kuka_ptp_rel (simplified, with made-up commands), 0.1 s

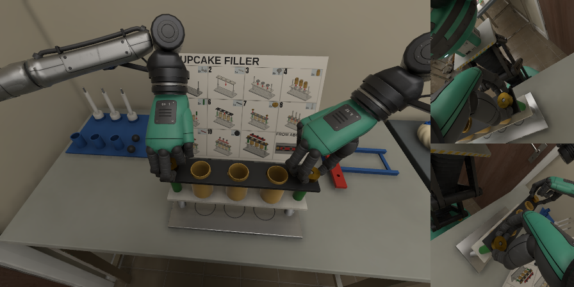R joints 101 58 -96 113 126 -71 -67, 371 -115 992, -1 0 -100, -43 90 0, 23, tips 16 27 124, 24 65 125, 7 66 125, -10 43 56, -22 42 51. L joints 86 48 -79 107 121 -108 -105, 344 154 991, 0 -1 -100, 99 16 0, 26, tips 16 -25 124, 24 -66 125, 7 -67 125, -10 -42 56, -22 -41 51. Torso joints 269. Base. Head 11 43. Camera 124 16 1321, 65 14 -75, 19 -98 -2

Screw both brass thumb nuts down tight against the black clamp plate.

R: PTP_REL {A1 0.28, A2 2.46, A3 -0.30, A4 2.83, A5 -2.59, A6 3.99, A7 7.01}
R: GRIP(8.1)
L: PTP_REL {A1 -0.25, A2 0.80, A3 0.28, A4 0.29, A5 0.30, A6 1.15, A7 1.64}
L: GRIP(10.9)
L: SET_thumb({thumb_x 0.5, thumb_y 3.4, thumb_z 1.0})
L: SET_index({index_x 0.0, index_y -2.2, index_z 0.9})
